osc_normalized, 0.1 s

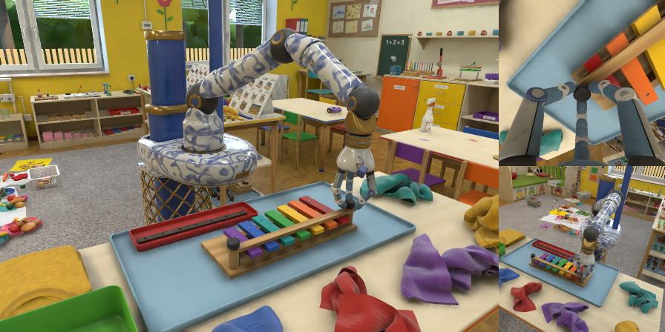R 623 56 84, 0 -1 -100, -98 -18 0, 25, tips 0 -20 147, 18 10 147, -18 10 147. Base. Camera 1041 -669 466, -70 63 -34, 67 74 1

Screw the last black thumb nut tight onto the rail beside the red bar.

[0.000, 0.000, -0.004, 0.000, 0.000, 0.183, 0.61, 0.000, -0.008, 0.002, 0.009, 0.009, 0.003, -0.003, 0.008, 0.002, 0.000, 0.000, 0.000]
